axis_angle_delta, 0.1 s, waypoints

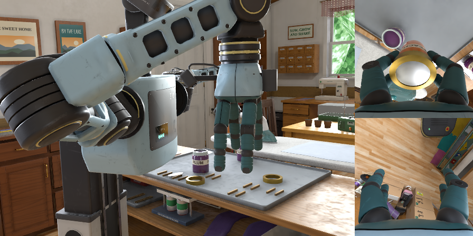R 372 -331 313, 0 0 -100, 0 100 0, 112, tips 19 -66 131, 19 66 131, -19 66 131, -19 -66 131. L 143 748 197, 0 0 -100, -99 -17 0, 51, tips 19 32 130, 19 -35 131, -19 -34 131, -19 32 131. Base. Camera 458 -868 445, -32 94 -14, 95 32 -4

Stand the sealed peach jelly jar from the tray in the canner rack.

right position: -0.5 0.1 0.2; rotation: -0.66 -0.74 -0.13 0.2; thumb: 0.0 0.0 0.0; index: 0.0 0.0 0.0; middle: 0.0 0.0 0.0; ring: 0.0 0.0 0.0
left position: -0.4 0.1 0.0; rotation: -0.54 -0.57 -0.62 0.5; gripper: 3.6; thumb: -0.1 -2.7 -0.9; index: 0.0 4.3 -1.7; middle: 0.0 4.3 -1.7; ring: 0.0 -4.0 -1.7
base: -9.0 2.6 5.2
